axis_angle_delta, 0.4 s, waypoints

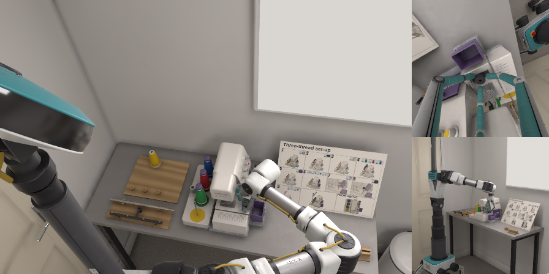R 512 -281 879, 12 27 -96, -40 89 20, 32, tips 0 -23 200, 19 11 199, -19 11 200. Base. Camera -278 -298 2281, 63 11 -77, 7 -99 -9

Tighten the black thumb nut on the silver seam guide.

position: 0.0 0.0 -0.3; rotation: -0.54 -0.47 0.70 0.4; gripper: 3.1; thumb: 0.0 0.1 0.0; index: -0.1 0.0 0.0; middle: 0.1 0.0 -0.1
base: 0.0 0.0 0.0
